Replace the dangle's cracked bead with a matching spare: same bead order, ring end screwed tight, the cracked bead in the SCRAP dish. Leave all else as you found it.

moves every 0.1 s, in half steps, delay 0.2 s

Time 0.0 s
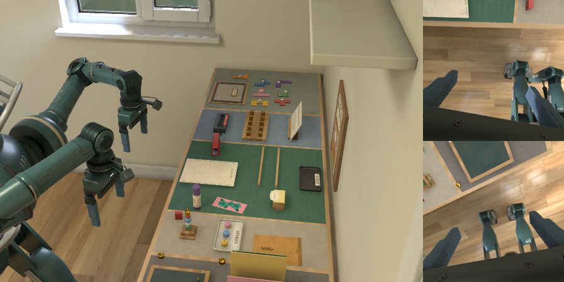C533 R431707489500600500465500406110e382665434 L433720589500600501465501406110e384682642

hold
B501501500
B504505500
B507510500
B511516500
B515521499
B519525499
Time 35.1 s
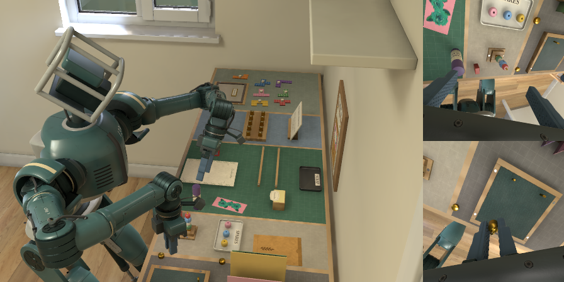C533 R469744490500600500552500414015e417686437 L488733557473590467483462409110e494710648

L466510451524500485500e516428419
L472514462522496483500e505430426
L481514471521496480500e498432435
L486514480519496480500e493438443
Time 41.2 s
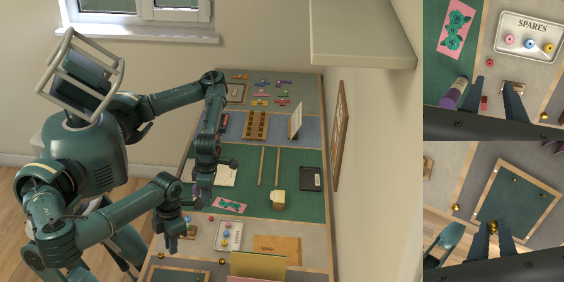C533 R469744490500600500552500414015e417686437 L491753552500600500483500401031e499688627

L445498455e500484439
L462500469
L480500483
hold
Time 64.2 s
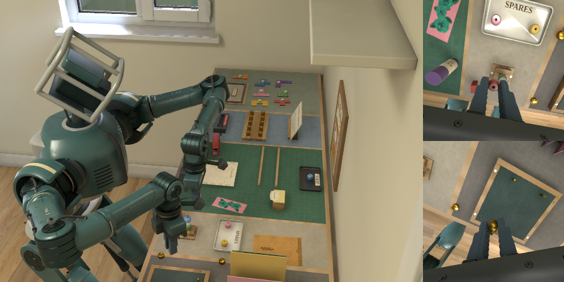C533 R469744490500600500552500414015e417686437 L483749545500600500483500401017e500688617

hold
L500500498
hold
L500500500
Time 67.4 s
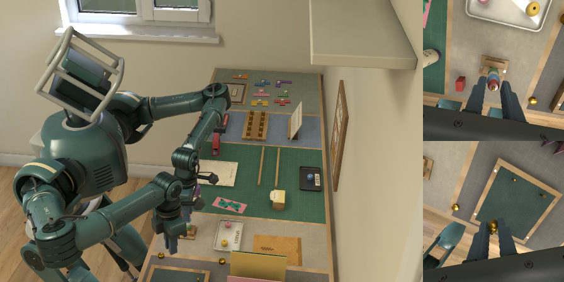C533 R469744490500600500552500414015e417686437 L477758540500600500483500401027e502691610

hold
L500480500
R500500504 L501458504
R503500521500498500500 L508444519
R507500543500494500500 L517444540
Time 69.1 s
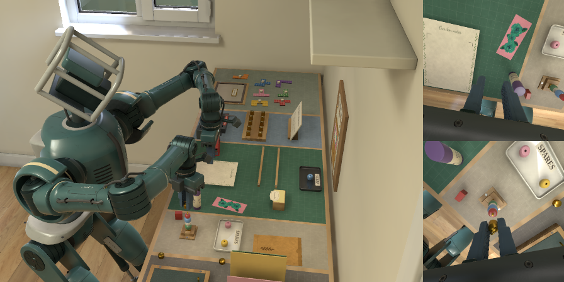C533 R477748540499600499581500442015e450683470 L496738589500600499483499401027e483693661

hold
hold
hold
R502504498
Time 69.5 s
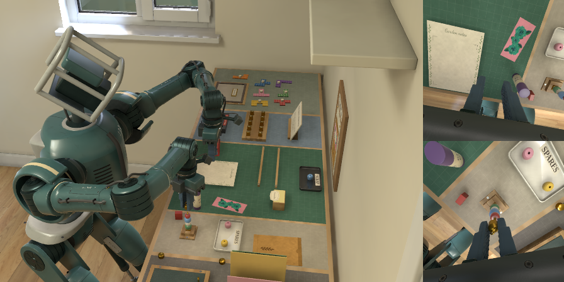C533 R477750540499600500581500441015e451684471 L497737591500600500483500401027e481694663

R502508496
R502510496
R500510498
R500512500
R500512500
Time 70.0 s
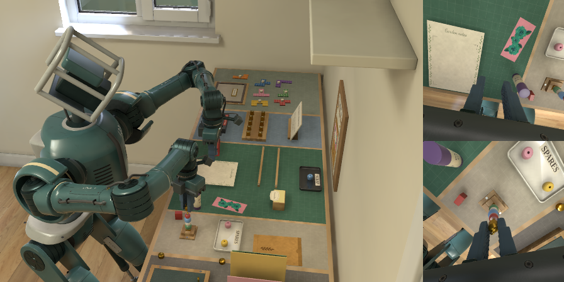C533 R478751540499600500581500441015e451685471 L497737591500600500483500401027e481694663

R500512500
R500510500
R500510500
R500510500
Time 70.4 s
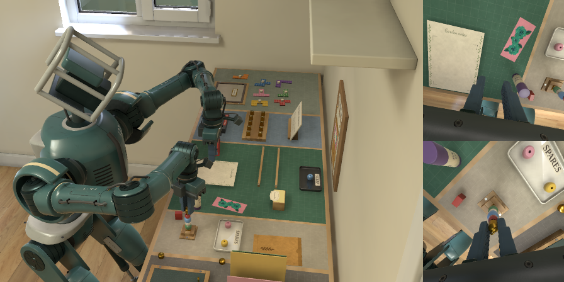C533 R478753540499600499581500441015e452686471 L497737591500600500483500401027e481694663

R500508500
R500500500
hold
hold
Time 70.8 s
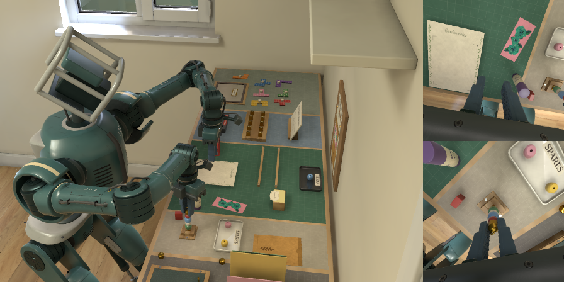C533 R478755540499600499581500441015e452687471 L497737591500600500483500401027e482694663

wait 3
R500500500500536500500
R500500500500574500500
R500500500500600500500
R500500500500610500500e495478505
R500500500498616498500
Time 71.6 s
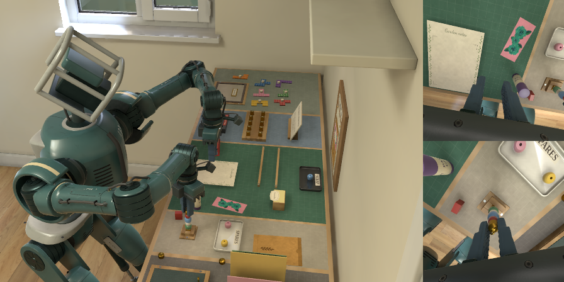C533 R478755540499600500564500423015e452686471 L497737591500600500483500401027e481694663

R500500500498616498500
R500500500498616500500
R500500498500618500500e495474511
R500500498500618500500
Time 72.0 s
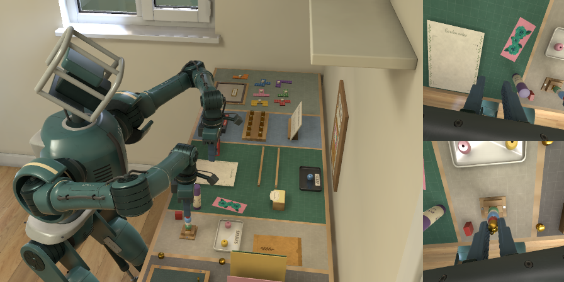C533 R478755540500600500489500401015e451682472 L497737591500600500483500401027e481694663

R500500498498616500500
R500500500498616500500
R500500500498618500500e492468517
R500500498498618500500
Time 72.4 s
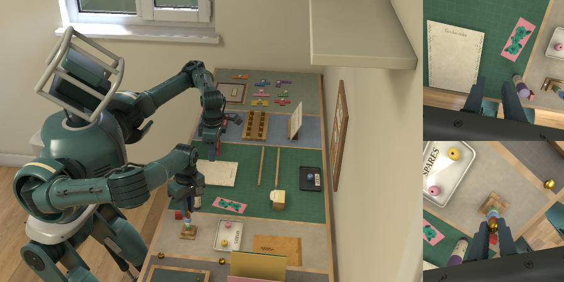C533 R478755540500600501419500441015e450677474 L497737591500600500483500401027e481694663

R502500498498616500500
R502500500498616500500e489466521
R502500498498618498500
R500500498498618498500
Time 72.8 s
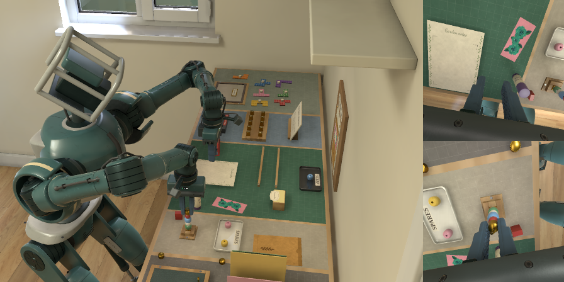C533 R478755540500600500402500520015e448671477 L497737591500600500483500401027e481694663

R500500498498616498500
R502500498498616500500e484460534
R502500498498616500500
R502500498498618500500
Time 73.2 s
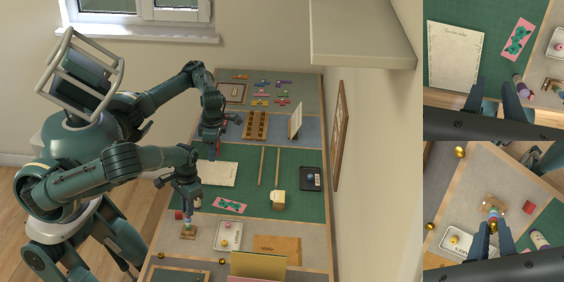C533 R478755540500600501449500586015e445664482 L497737591500600500483500401027e481694663

R500500498498616498500
R500500498498616498500
R500500500498616500500
R500500500498618500500
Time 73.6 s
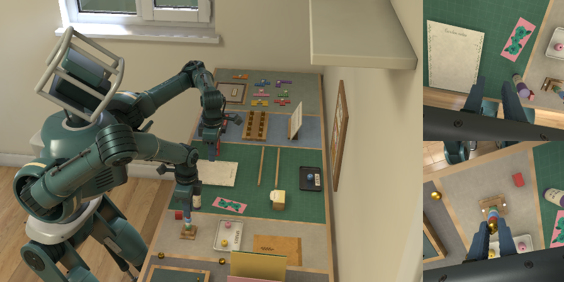C533 R478755540500600501530499595015e442657490 L497737591500600500483500401027e482694663

R500500500498616500500e485480538
R500500500500606500500e494492515
R502500500500590500510e497496508
R502498500500544498507
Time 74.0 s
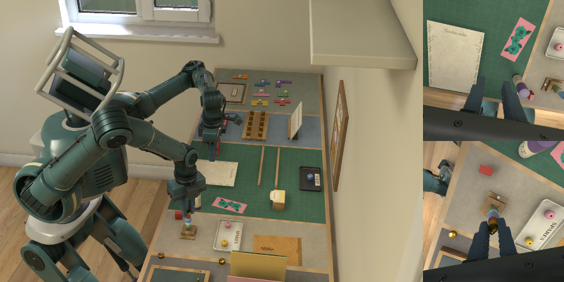C533 R478755540500600499591500542015e438651499 L497737591500600500483500401027e482694663

R502498500500496498500
R498500500500454500500
R498502500500428502500
R500502500500406502500
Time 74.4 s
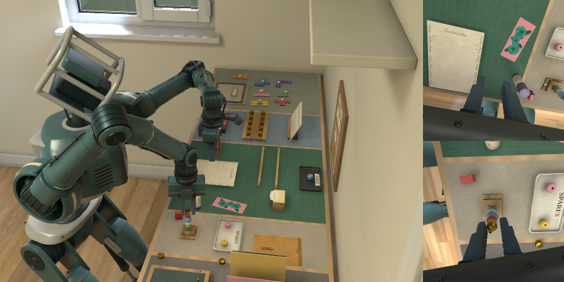C533 R478754540500600500600500508022e438651499 L497737591500600500483500401027e482694663

R500500500502392500500
R500500500502386500500
R500500500500384500500
R500500502500384500500
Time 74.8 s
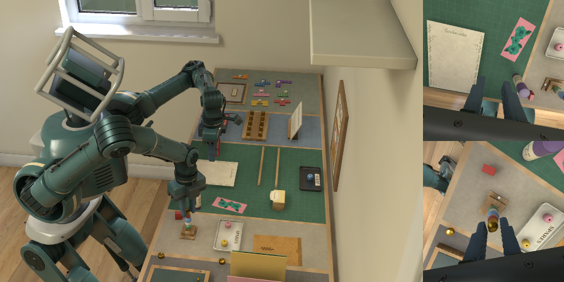C533 R478755540500600500576500565022e441656492 L497737591500600500483500401027e481694663

R500500502500384500500
R500502500500382500500
R500502500502382500500
R500500502502384502500e511532477
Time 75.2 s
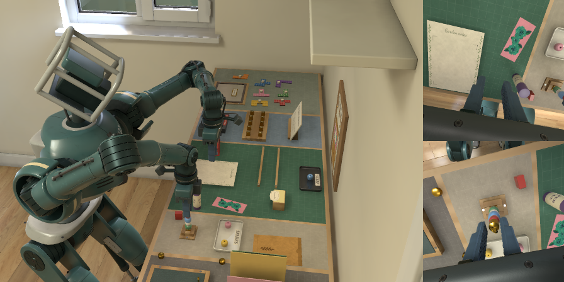C533 R478755540500600500503500600022e445663483 L497737591500600500483500401027e481694663

R500500502500384500500
R500500502500384500500
R498500500500384500500
R500500500502384500500e508528483
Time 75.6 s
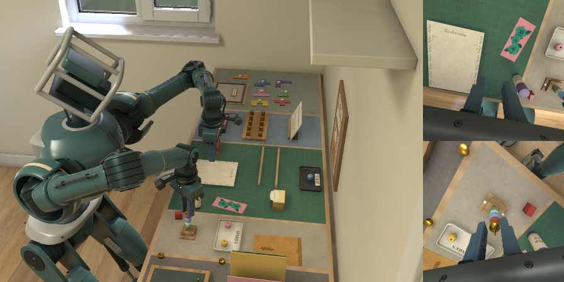C533 R478755540500600500428500569022e447670478 L497738591500600500483500401027e481694663

R500500500502382500500
R500500500500382500500
R500502500500384500500
R498500502500384502500e507522495
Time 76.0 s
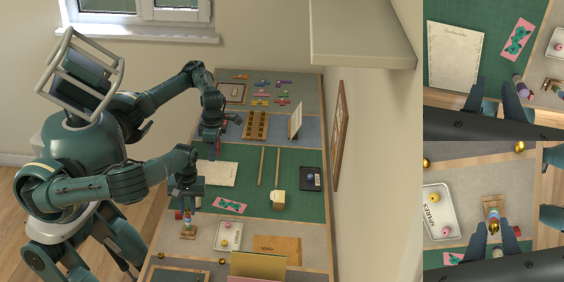C533 R478755540500600501400500493022e449676474 L497737591500600500483500401027e482694663

R500500500500384502500
R500500500500384500500
R500502500502382500500
R500500500502382500500e503518494
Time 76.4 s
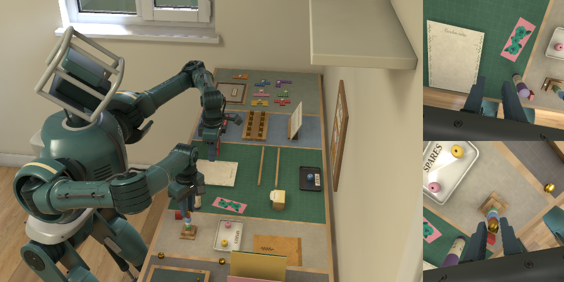C533 R478755540500600500438500422022e451682472 L497737591500600500483500401027e481694663

R500500500500384500500
R500500500500384500500
R498500500500386500500
R500500500500398500500e502510498
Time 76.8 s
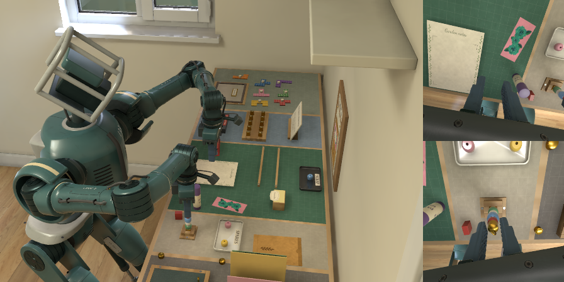C533 R478755540500600500506500400022e452686471 L497738591500600500483500401027e481694663

R500500502500416500500
R500500502500448500500
R500500500
hold
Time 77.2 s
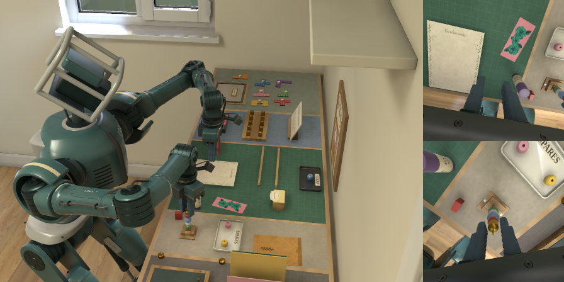C533 R478755540500600500577500437022e452689470 L497737591500600500483500401027e481694663

R500500500500500500486
R500500500
hold
hold
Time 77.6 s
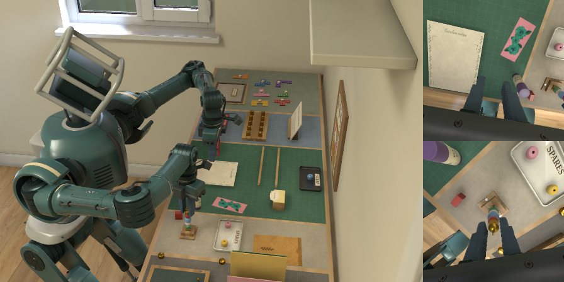C533 R478755540500600500583500444016e452690470 L497737591500600500483500401027e482694663

hold
hold
R500500500500538500500
R500500500500578500500
R500500500500604500500
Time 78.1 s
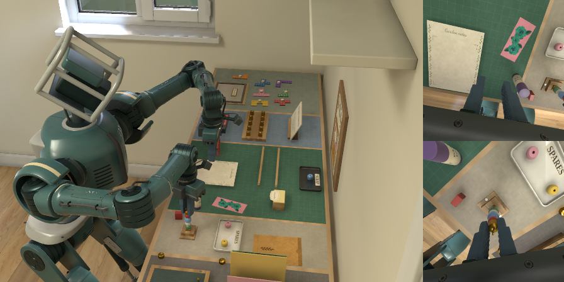C533 R478755540500600500583500444014e452690470 L497737591500600500483500401027e482694663

R500500500498612500500e497480506
R500500500498616500500
R500500498498616500500
R500500498500616500500e495478505
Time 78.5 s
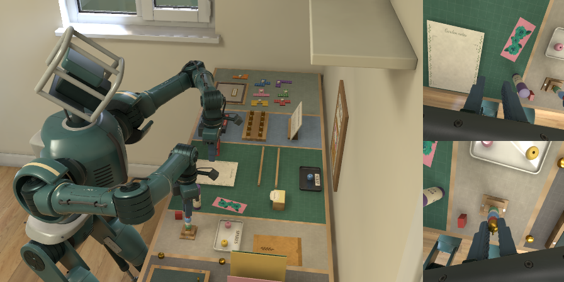C533 R478755540500600500522500402014e452687471 L497737591500600500483500401027e481694663

R500500498500618500500
R500500498498618500500
R500500500498616500500e495474511
R500500500498616500500
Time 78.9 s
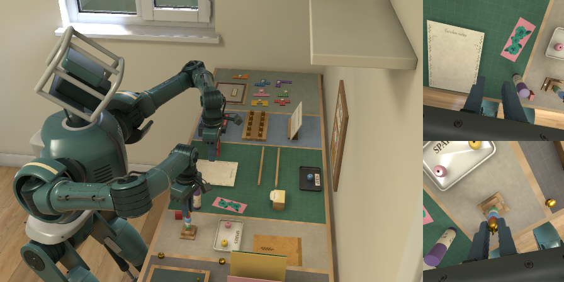C533 R478755540500600501442501419014e451683472 L497737591500600500483500401027e482694663

R500500500498618500500
R500500498498616500500e494472513
R500500498500616500500
R500500498500618500500
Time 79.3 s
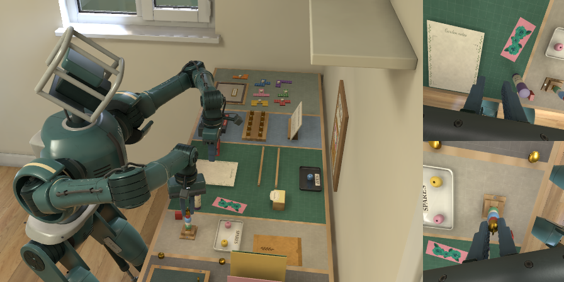C533 R478755540500600500401500488014e450678474 L497737591500600500483500401027e481694663

R500500500498618500500e492468519
R500500500498616500500
R502500500498616500500
R502500498498616498500e487464527
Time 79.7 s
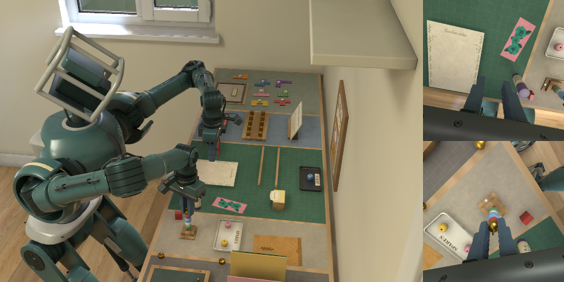C533 R478755540500600500424500566014e448672477 L497737591500600500483500401027e482694663

R502500498498618498500
R500500498498618500500
R500500498498612500500
R500500498498586500500
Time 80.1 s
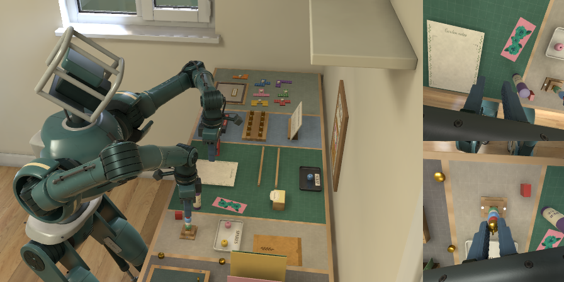C533 R478755540500600500498500600014e446665482 L497737591500600500483500401027e481694663

R500500498498558500500
R500500498498542500500
R500500498498538500500
R500500500500538500500
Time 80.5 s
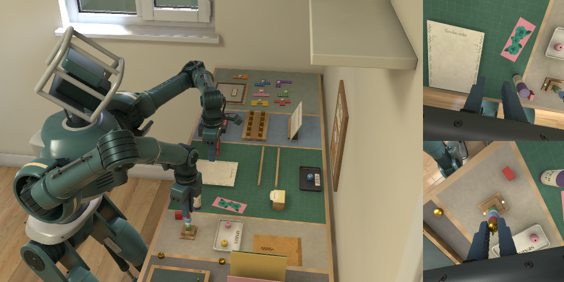C533 R478755540500600500551500586014e444660486 L497737591500600500483500401027e482694663

R500500500500544500500
R500500500498568500500e488474533
R500500500498596500500
R500500498498604500500
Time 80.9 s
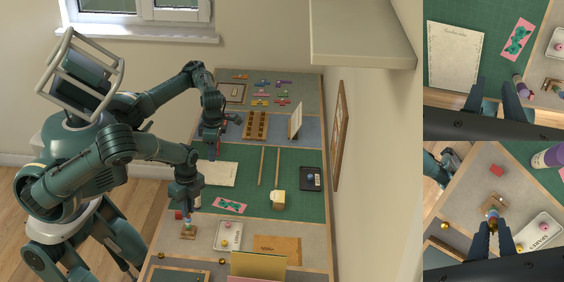C533 R478755540500600500575500566014e442658489 L497737591500600500483500401027e482694663

R502498498500592498510
R502498500500546498507
R502500500500498500500
R500502500500454500500
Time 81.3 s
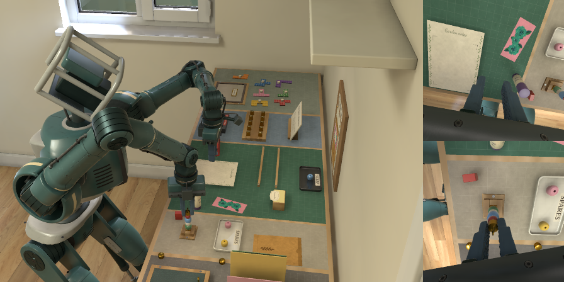C533 R478755540500600500600500505020e439652497 L497737591500600500483500401027e481694663

R500500500500428500500
R498500500500406500500
R498500500500392500500
R500500500500386500500
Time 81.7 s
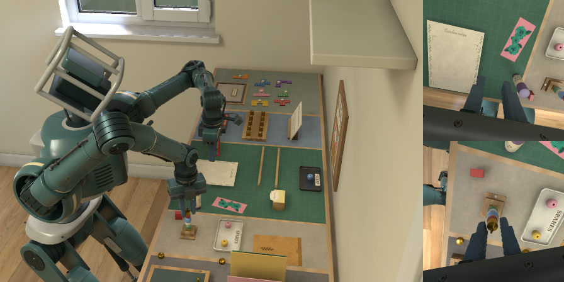C533 R478755540500600500592500540021e440653495 L497737591500600500483500401027e482694663

R500500502500384500500
R500502502500382500500
R500502500500382502500
R500500500500384502500
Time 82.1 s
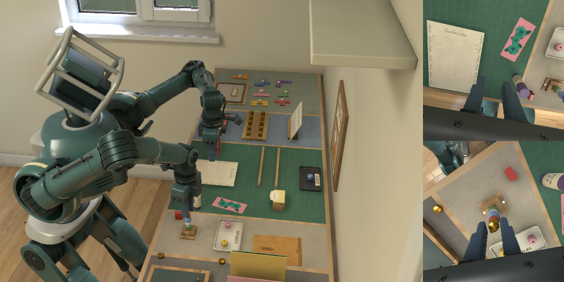C533 R478755540501600500534500594021e444660486 L497737591500600500483500401027e481694663

R500500500500384500500e511532475
R500500500502384500500
R498500500502384500500
R500500502502384500500e508528483
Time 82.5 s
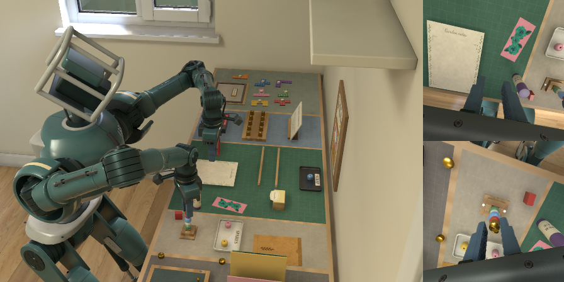C533 R478755540501600500453500588021e447668480 L497737591500600500483500401027e481694663

R500500502500382500500
R500500500500382500500
R500502500500384500500
R498502500500384500500e507526489
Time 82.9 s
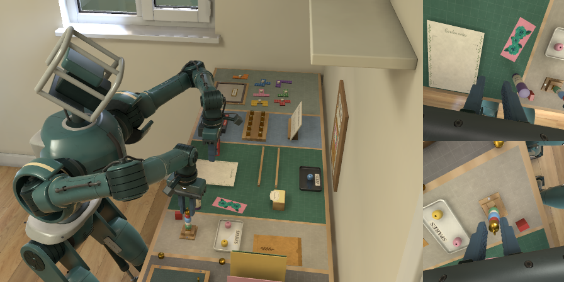C533 R478755540500600500403500524021e449674476 L497737591500600500483500401027e481694663

R500500502500384500500
R500500500500384502500
R500500500502382502500e505522495
R500500500502382500500
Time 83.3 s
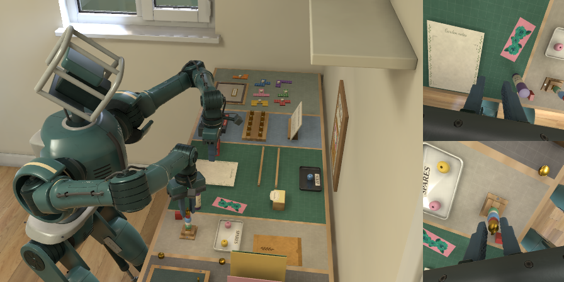C533 R478755540500600500417500445021e450680473 L497737591500600500483500401027e482694663

R500500500500382500500
R498500500500384500500
R500500500500384500500
R500500500500384500500e502514496
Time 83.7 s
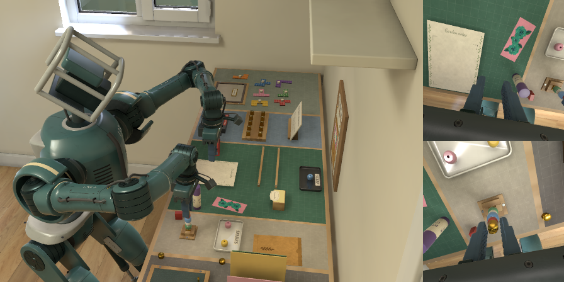C533 R478755540500600500486500401021e451685471 L497737591500600500483500401027e481694663

R500500500500386500500
R500500502500398502500
R500500500500414502500
R500500500500448500500
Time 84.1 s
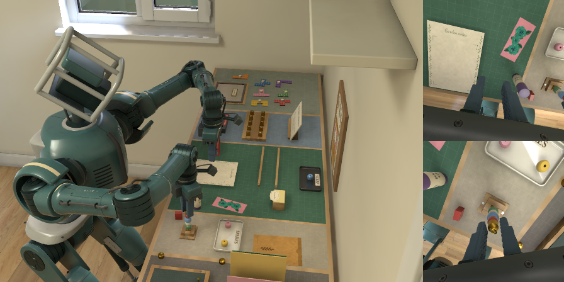C533 R478755540500600500562500421021e452688471 L497737591500600500483500401027e481694663

hold
hold
R500500500500500500486
hold
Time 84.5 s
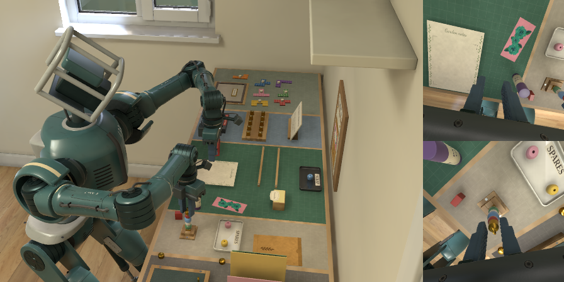C533 R478755540500600499583500444021e452691470 L497737591500600500483500401027e481694663

hold
hold
hold
hold
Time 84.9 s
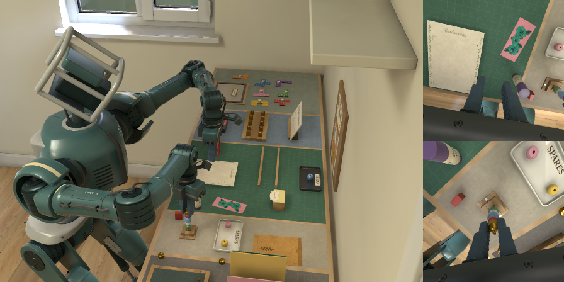C533 R478755540500600499583500444014e452691470 L497737591500600500483500401027e482694663

R500500500500538500500
R500500500500578500500e498484504
R500500500500604500500
R500500500500612500500
R502500500498616500500
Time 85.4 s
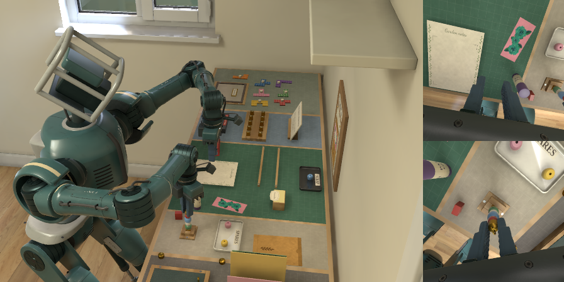C533 R478755540499600500559500419014e452689470 L497737591500600500483500401027e482694663

R502500500498616500500e497476508
R500500498498616500500
R500500498498618498500
R500500498498618500500
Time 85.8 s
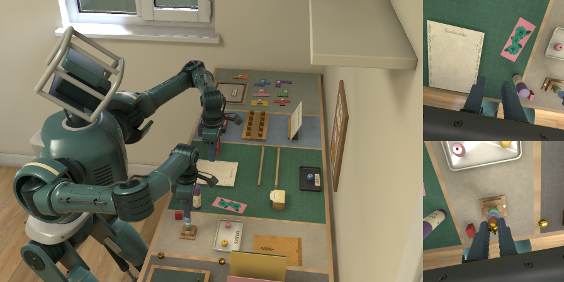C533 R478755540499600500481500402014e452686471 L497737591500600500483500401027e481694663

R500500500498616500500e495474509
R500500500498616500500
R500500500498616500500
R500500498500618500500e493472511
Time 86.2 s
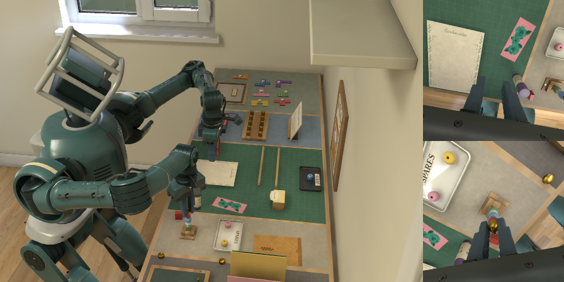C533 R478755540500600500414500449014e451681473 L497738591500600500483500401027e481694663

R500500498500618500500
R500500500498616500500
R500500500498616500500
R500500498498618500500e489466521
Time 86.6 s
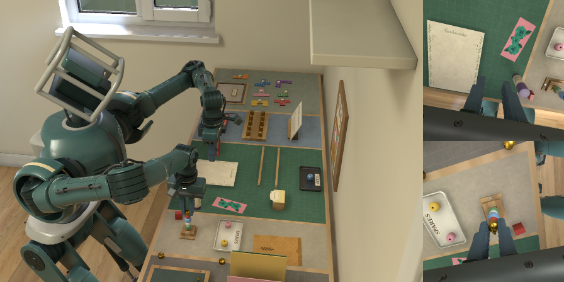C533 R478755540500600501404500529014e449675475 L497737591500600500483500401027e482694663

R500500498498618498500
R500500498498616498500
R502500498498616500500
R502500498498616500500
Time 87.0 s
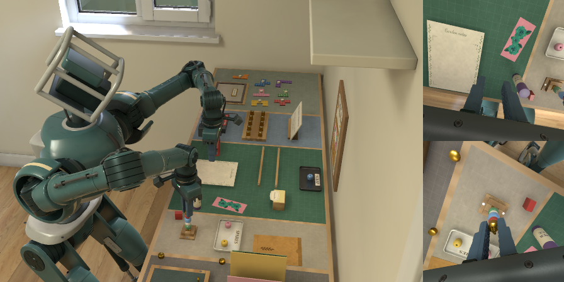C533 R478755540500600500448500586014e447669479 L497737591500600500483500401027e481694663

R502500498498618500500e486462534
R500500498498618498500
R500500498498616500500
R500500500498616500500
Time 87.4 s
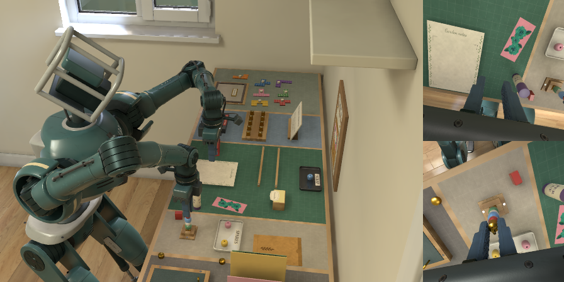C533 R478755540500600501539499592014e445663484 L497737591500600500483500401027e482694663

R500500500498616500500
R500500500498608500500
R502500498500592500510
R502500498500546500507
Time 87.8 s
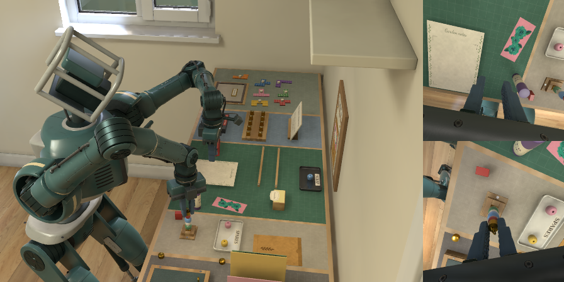C533 R478755540500600500594500534014e441655492 L497737591500600500483500401027e482694663

R500500500500498500500
R500500502500458500500
R500500500500434500500
R500500500500410500500
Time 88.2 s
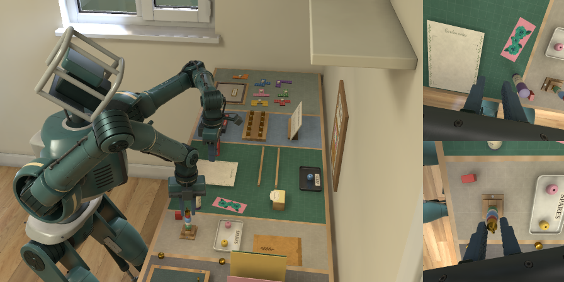C533 R478755540500600500599500512021e440653496 L497737591500600500483500401027e482694663

R498500500500392500500
R498500502500384500500
R500500500502384500500
R500500500502384500500
